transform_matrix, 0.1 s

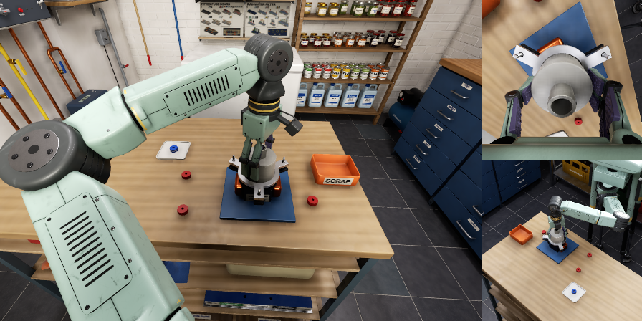R 633 -148 116, 0 0 -100, -71 70 0, 79. Base. Camera 239 -17 473, 75 -16 -65, -21 -98 0
matrix: -0.703 -0.711 0.000 0.633 -0.711 0.703 0.001 -0.148 -0.001 0.001 -1.000 0.116; gripper: 0.079
base: 0.000 0.000 0.000

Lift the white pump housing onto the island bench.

matrix: -0.703 -0.711 0.001 0.633 -0.711 0.703 0.000 -0.148 -0.001 -0.001 -1.000 0.124; gripper: 0.069
